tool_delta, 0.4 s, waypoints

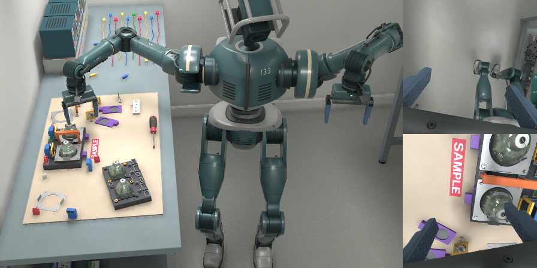R -467 1214 1673, 1 100 0, -91 1 -42, 98. L 451 1015 1375, 0 100 0, -100 0 9, 110. Base. Camera 1339, 0 61 79, 100 1 0

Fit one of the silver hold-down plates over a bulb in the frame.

R342542522500500516500 L500500500 B500500500
